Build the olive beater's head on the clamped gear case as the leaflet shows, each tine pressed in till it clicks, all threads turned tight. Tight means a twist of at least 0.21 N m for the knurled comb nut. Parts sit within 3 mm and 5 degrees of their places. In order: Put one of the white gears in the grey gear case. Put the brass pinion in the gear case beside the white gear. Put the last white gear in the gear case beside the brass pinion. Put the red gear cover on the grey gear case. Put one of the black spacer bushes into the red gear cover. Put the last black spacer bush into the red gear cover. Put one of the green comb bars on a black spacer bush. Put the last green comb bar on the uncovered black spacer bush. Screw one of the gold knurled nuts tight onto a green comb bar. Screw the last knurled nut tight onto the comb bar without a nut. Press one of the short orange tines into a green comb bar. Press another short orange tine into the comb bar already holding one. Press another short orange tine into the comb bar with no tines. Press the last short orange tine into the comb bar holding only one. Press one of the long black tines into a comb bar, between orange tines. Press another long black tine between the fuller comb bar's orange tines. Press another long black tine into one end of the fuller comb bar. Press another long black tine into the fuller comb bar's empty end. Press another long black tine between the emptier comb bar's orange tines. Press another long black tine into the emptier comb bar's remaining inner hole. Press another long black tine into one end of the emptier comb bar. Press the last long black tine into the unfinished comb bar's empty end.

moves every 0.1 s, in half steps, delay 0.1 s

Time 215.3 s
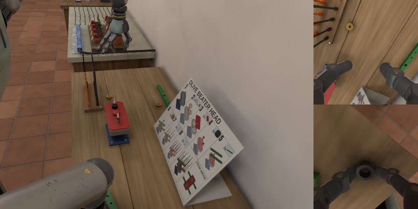C536 R471679329500600500446500416021t500479644i523601631m500518645r477598633e448566271 L464614519500600500579500561039t500529645i523398629m500473647r477397629e392525527

R492438547i500493505r500494505
R489438572i500494505r500496503
R488442589i500493505
R485446594i500493504r500499501e574474569 Le505498498
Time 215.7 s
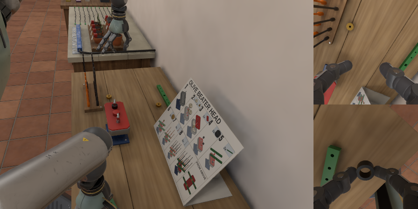C536 R469666340501600500446501416020t500480644i523593637m500517645r477590639e452563274 L464613519500600500579500561039t500529645i523398629m500473647r477397629e392525527

R485448594e572470577
R486450593i500496503e568470586
R487450595i500494503e564466595
R489448596e556448598
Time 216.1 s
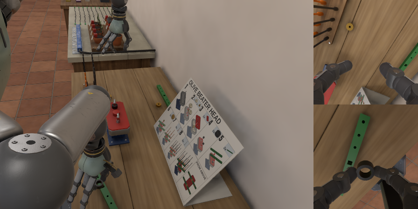C536 R467655361500600500446500416020t500480644i523587641m500517645r477589640e467557291 L464614519500600500579500561039t500529645i523398629m500473647r477397629e392525527

R489448596i500499500e545444598
R489448596i500498501e535440602
R490448594i500497501e524436601
R490450592e515448597
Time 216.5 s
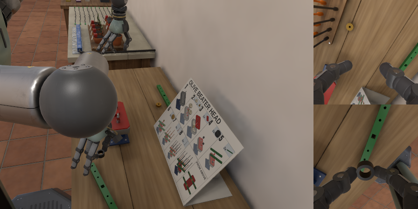C536 R465643384500600500446500416020t500480644i523582644m500517645r477589640e478542319 L464614519500600500579500561039t500529645i523398629m500473647r477397629e392525527

R489450596e509460595
R489456596i500498501e499448594
R490460599e492452600
R490470599e492476593
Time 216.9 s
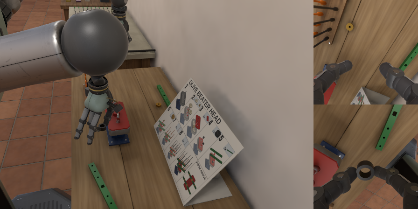C536 R463634403500600499446500416020t500480644i523578645m500517645r477589640e479534335 L464614519500600500579500561039t500529645i523398629m500473647r477397629e392525527

R489482596502500501500e492492589
R490498584
R492512569
R495524544
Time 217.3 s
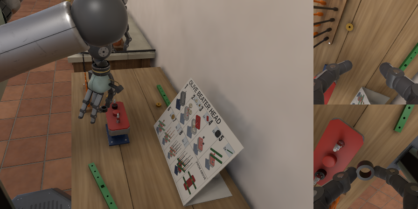C536 R461632425500600499446500416020t500480644i523578645m500517645r477589640e476531359 L464614520500600500579500561039t500529645i523398629m500473647r477397629e392525527

R497528521
R498518504
R499504497
hold
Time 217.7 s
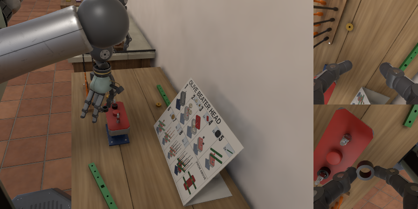C536 R461636428500600500446500416020t500480644i523578645m500517645r477589640e476534362 L464614519500600500579500561039t500529645i523398629m500473647r477397629e392525527

hold
hold
hold
hold
R498500495
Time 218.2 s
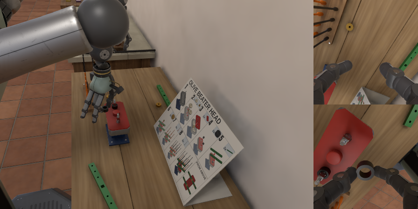C536 R461636428500600500446500416020t500480644i523578645m500517645r477589640e476534362 L464614519500600500579500561039t500529645i523398629m500473647r477397629e392525527

hold
hold
R499498497
hold
R507498499
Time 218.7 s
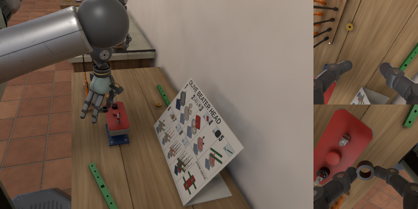C536 R461636428500600500446500416020t500480644i523578645m500517645r477589640e476534362 L464614519500600500579500561039t500529645i523398629m500473647r477397629e392525527

R523498502
R537502506
R544506509
R541510508
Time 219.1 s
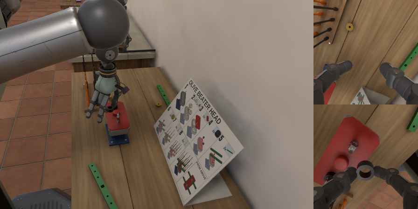C536 R467637429500600500446500416020t500480644i523578645m500517645r477589640e477534362 L464614519500600500579500561039t500529645i523398629m500473647r477397629e392525527

R531514505
R516516503
R506514501
R499512497
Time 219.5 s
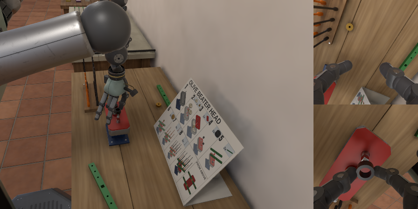C536 R473640431500600500446500416020t500480644i523578645m500517645r477589640e477537363 L464614519500600500579500561039t500529645i523398629m500473647r477397629e392525527

R497512497
R499520497
R498530499
R498536499
